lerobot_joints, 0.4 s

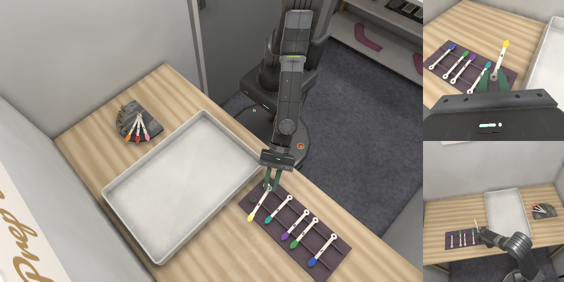R joints -41 33 96 96 -8 87, 508 351 946, 67 38 -64, 54 -84 6, 18. Torso joints 441. Base. Camera 834 492 1864, -29 -39 -87, -73 68 -7
{"j1.pos": -40.6, "j2.pos": 33.4, "j3.pos": 96.1, "j4.pos": 95.7, "j5.pos": -8.3, "j6.pos": 86.9, "grip.pos": 16, "t1.pos": 441.0, "forward.pos": 0.0, "left.pos": 0.0, "turn_left.pos": 0.0}

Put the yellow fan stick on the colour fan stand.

{"j1.pos": -26.5, "j2.pos": 29.7, "j3.pos": 101.9, "j4.pos": 91.3, "j5.pos": 3.0, "j6.pos": 84.2, "grip.pos": 0, "t1.pos": 441.0, "forward.pos": -0.2, "left.pos": 0.1, "turn_left.pos": 0.0}
